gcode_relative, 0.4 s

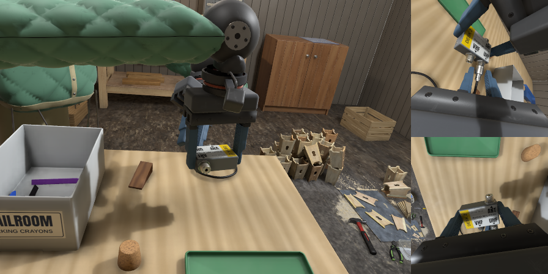R 913 -42 108, 4 -2 -100, -45 -89 0, 75. L 845 -35 105, 47 -68 -56, -37 -73 58, 25. Camera 1194 -400 372, -58 68 -44, 72 69 10

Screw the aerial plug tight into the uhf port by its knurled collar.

T1 G91 G1 X0.5 Y0.7 Z-0.2 A0.0 B0.0 C0.0 S62.0
T2 G91 G1 X0.6 Y2.0 Z1.4 A-33.6 B15.8 C-4.9 S25.2
